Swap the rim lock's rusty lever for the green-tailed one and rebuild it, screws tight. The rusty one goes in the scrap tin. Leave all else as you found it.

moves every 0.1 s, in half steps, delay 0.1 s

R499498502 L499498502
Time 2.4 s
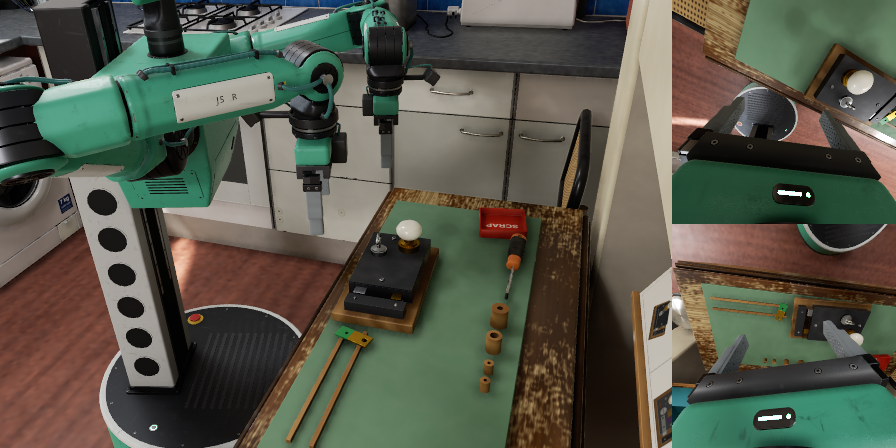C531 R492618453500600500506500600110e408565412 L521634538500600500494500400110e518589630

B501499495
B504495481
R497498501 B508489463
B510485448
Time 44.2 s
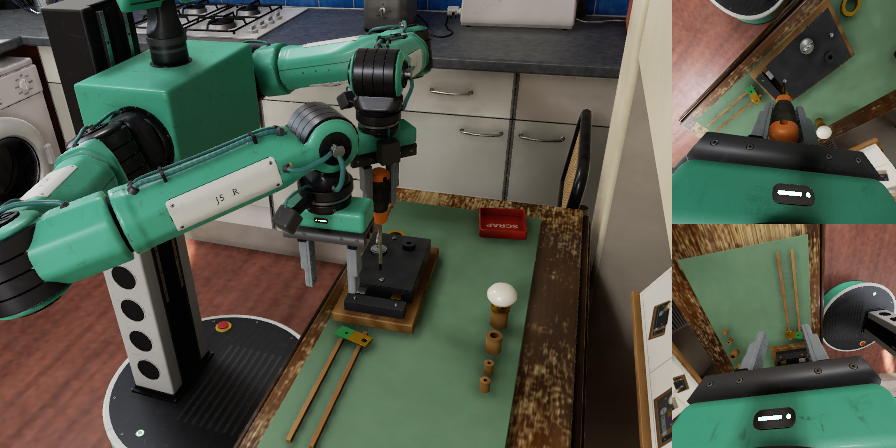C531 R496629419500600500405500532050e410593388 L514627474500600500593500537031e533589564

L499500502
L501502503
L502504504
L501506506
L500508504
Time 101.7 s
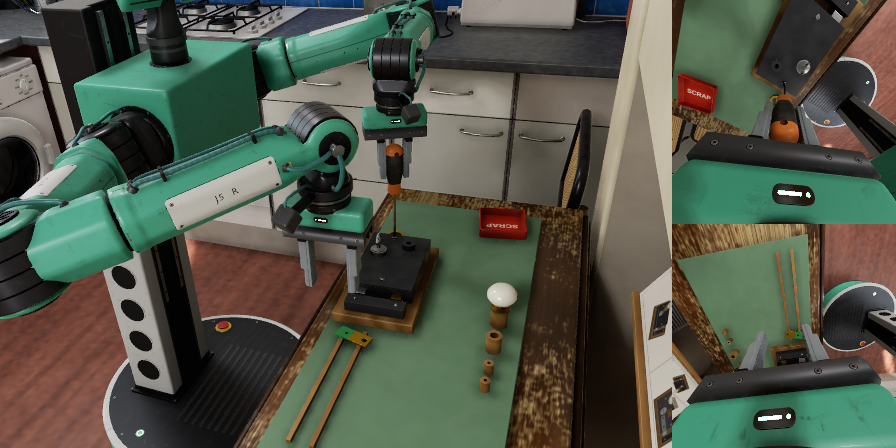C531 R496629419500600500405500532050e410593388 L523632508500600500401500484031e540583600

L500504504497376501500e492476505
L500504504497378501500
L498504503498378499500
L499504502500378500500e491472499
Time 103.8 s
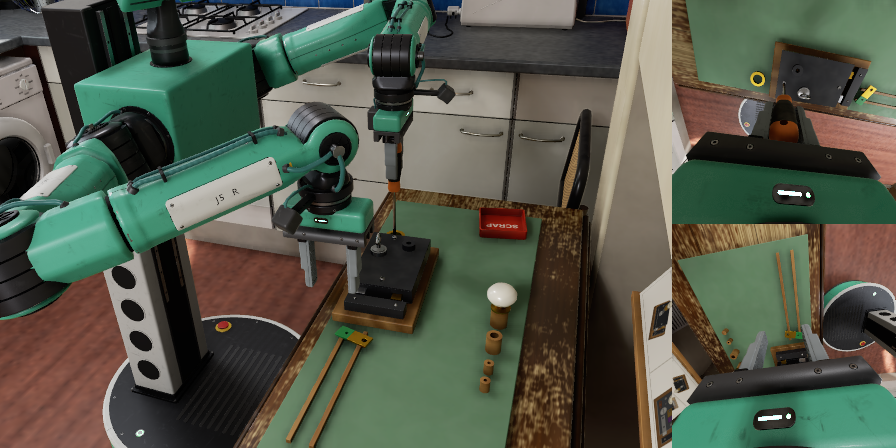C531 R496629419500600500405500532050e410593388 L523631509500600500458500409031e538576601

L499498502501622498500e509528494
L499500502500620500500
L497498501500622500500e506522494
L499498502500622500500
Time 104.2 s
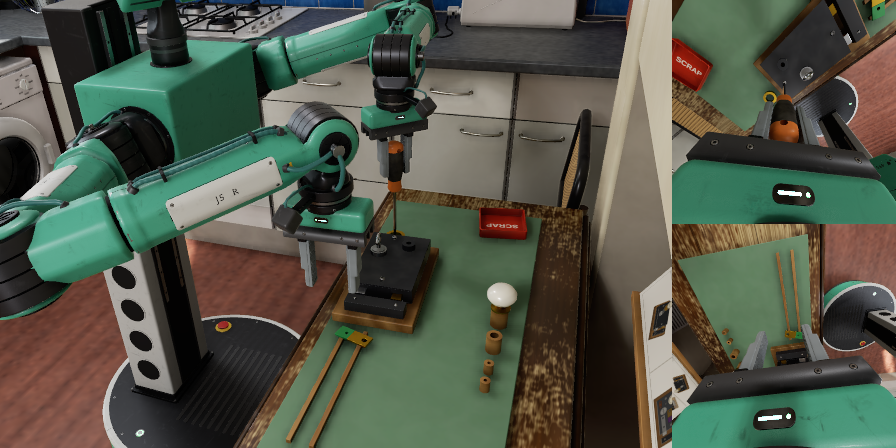C531 R496629419500600500405500532050e410593388 L523631508500600500403500476031e540582600

L499498502501622498500
L499500502501622498500e506526494
L497498501498620499500
L498498503500620500500e503518495
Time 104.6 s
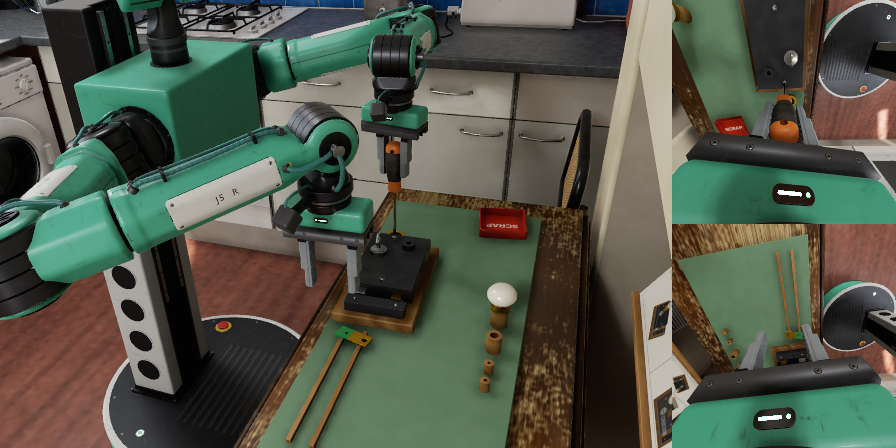C531 R496629419500600500405500532050e410593388 L523631508500600500421500561031e541587599

L498498503501622498500
L498498503501622498500
L499498502500622500500e503520495
L500498504500622500500
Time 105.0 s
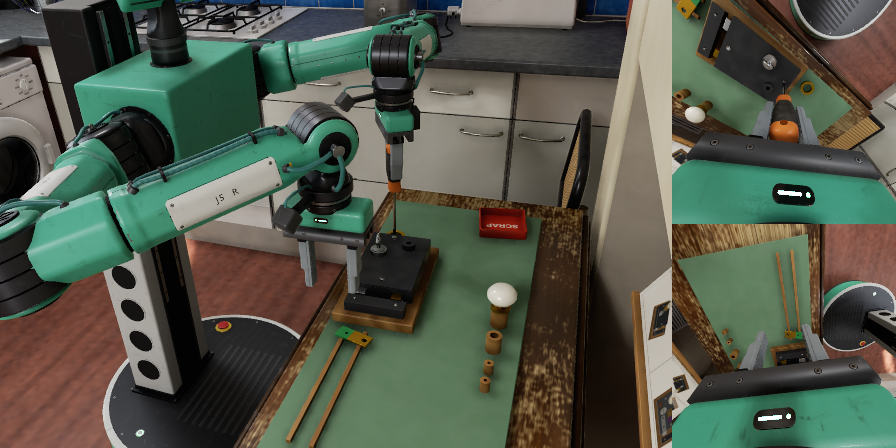C531 R496629419500600500405500532050e410593388 L523631508501600500498500600031e542592598

L498498503500622500500e500500500
L498500503500620500500e498486503
L499498502498612499500
L501504503498570499500
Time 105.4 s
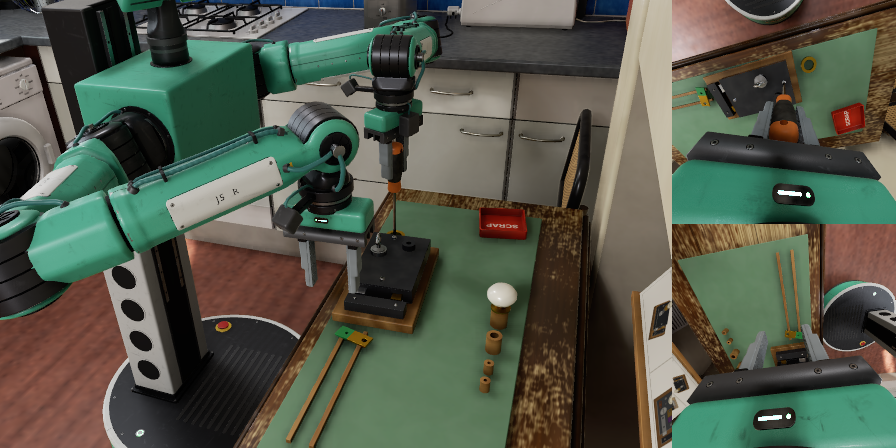C531 R496629419500600500405500532050e410593388 L523631508500600500577500564031e542592598

L501510503500512500500
L498510503500450500500e499494502
L499508502500404500500e498486503
L499506502500384500500e498486503
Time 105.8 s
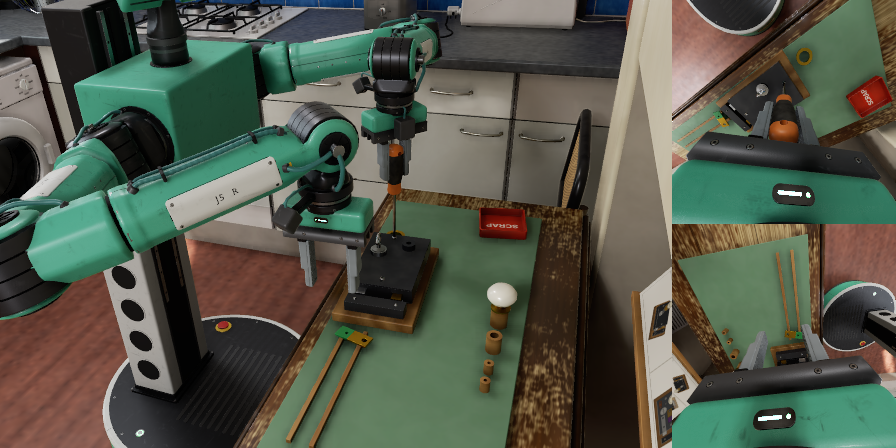C531 R496629419500600500405500532050e410593388 L523632508500600500585500552031e542593598

L499506502500378500500
L499506502500378500500e497486501
L499506502500378500500
L499506502500376500500e496482502
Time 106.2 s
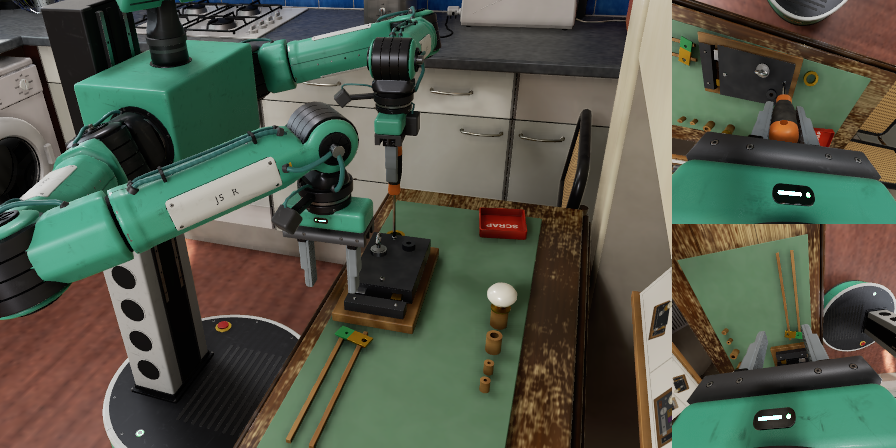C531 R496629419500600500405500532050e410593388 L523632508500600500516500599031e542589599

L499506502499378502500
L501506503499378502500e495478504
L499506502499376502500
L499506502498378499500
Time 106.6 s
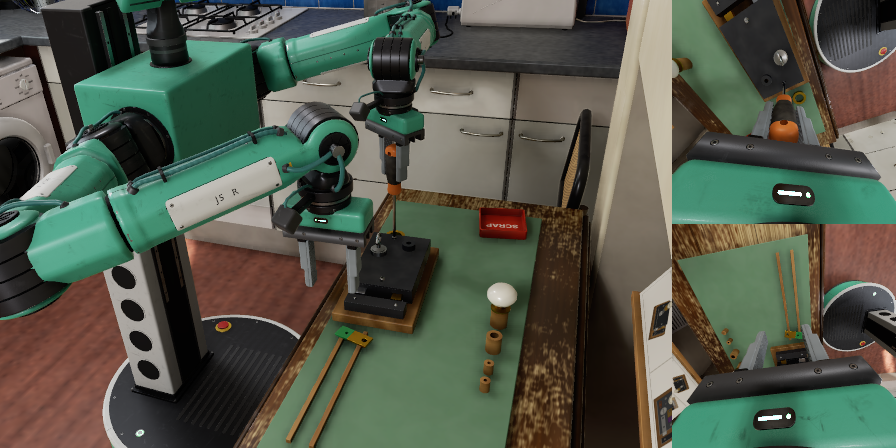C531 R496629419500600500405500532050e410593388 L523632508500600500433500574031e540584600

L499506502498378499500e494480501
L501506503499378502500
L501506503499376502500e497492501
L499506502498378499500
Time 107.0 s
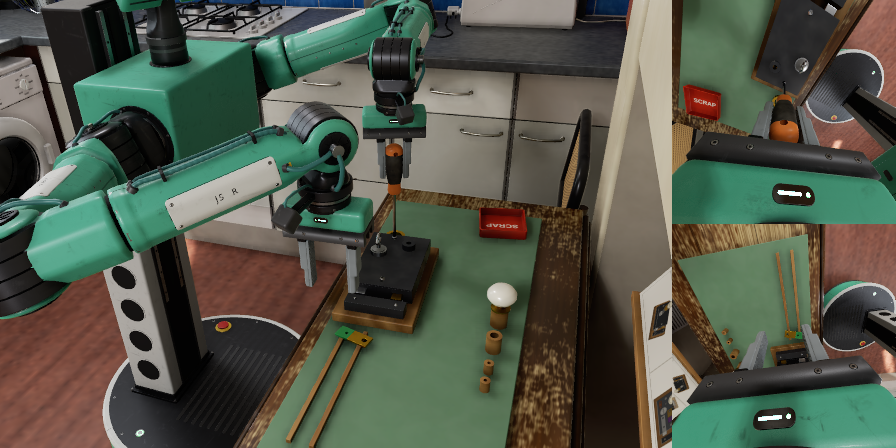C531 R496629419500600500405500532050e410593388 L523632508500600500401500483031e539578600

L499504502498378499500
L499504502498378499500e492476502
L500504504498378499500
L498504503500378500500e490470501
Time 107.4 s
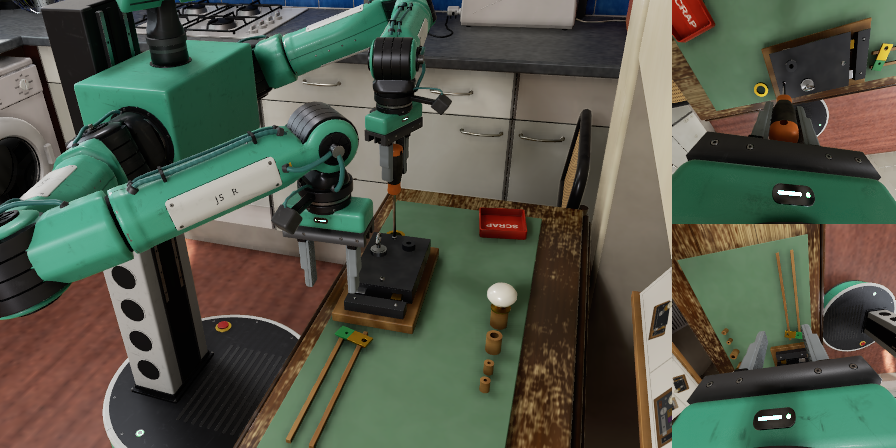C531 R496629419500600500405500532050e410593388 L523632508500600500441500419031e538575601

L498504503500378500500
L498504503500378500500e487468499
L498504503497384501500
L498504503500428500500
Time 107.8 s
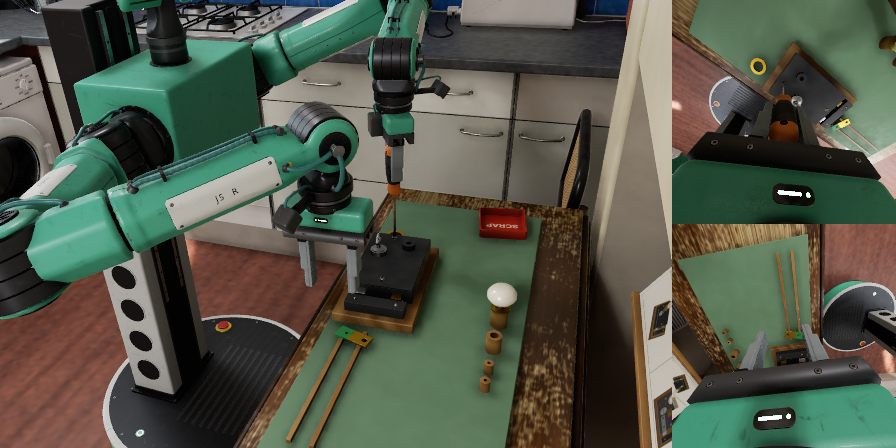C531 R496629419500600500405500532050e410593388 L523632509500600500536500407031e534567601

L499504502500472500500
hold
hold
hold
